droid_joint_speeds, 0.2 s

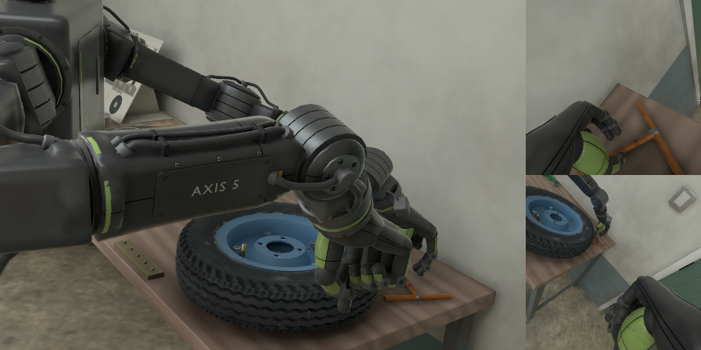R joints 109 85 -107 112 105 -56 -22, 423 -336 244, 0 -1 -100, 70 71 0, 0, tips 21 44 81, 18 48 125, 6 44 75, -10 40 66, -22 39 60. L joints 63 18 -76 55 34 -57 59, 665 145 34, -1 1 -100, -98 -18 0, 24, tips 15 -27 124, 24 -66 125, 6 -66 125, -10 -40 66, -22 -40 58. Torso joints 468. Base. Camera 265 -934 607, 9 93 -34, 99 -7 7

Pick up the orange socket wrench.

[0.00, 0.00, 0.00, 0.00, 0.00, 0.00, 0.01, 1.00, 0.000, 0.000, 0.000, 0.000, 0.000, 0.000, 0.000, 0.000, 0.000, 0.000, 0.000, 0.000, 0.000, 0.000, 0.000, 0.03, -0.08, 0.01, -0.05, 0.00, -0.05, 0.00, 0.74, 0.000, 0.000, 0.000, 0.000, 0.000, 0.000, 0.000, 0.000, 0.000, 0.000, 0.000, 0.000, 0.005, 0.005, 0.008, 0.000, 0.000, 0.000, 0.00]
